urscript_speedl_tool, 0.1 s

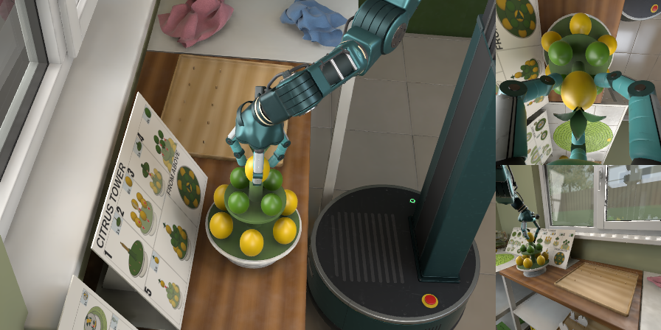R 58 1070 977, 0 100 0, 85 0 -52, 50, tips 0 -33 152, 29 17 151, -28 16 152. Base. Camera 1320, 3 74 68, 100 -4 0

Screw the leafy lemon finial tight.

speedl(in_tool([0.000, 0.000, 0.000, -0.02, 0.01, -2.06]), a=5)
rq_move(163)
set_thumb([0.000, 0.000, 0.000])
set_index([0.017, 0.007, -0.001])
set_middle([-0.010, 0.006, 0.000])
set_base([0.000, 0.000, 0.00])
